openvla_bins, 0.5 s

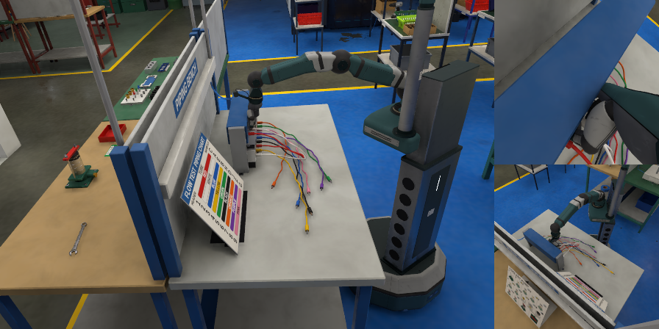R 17 -151 1656, -8 100 -5, 8 6 99, 0, tips 14 37 105, 18 58 108, 7 44 63. Base. Camera 964, -9 -83 -55

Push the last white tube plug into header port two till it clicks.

129 128 128 128 128 128 0 127 125 131 127 131 131 128 128 128 128 128 128
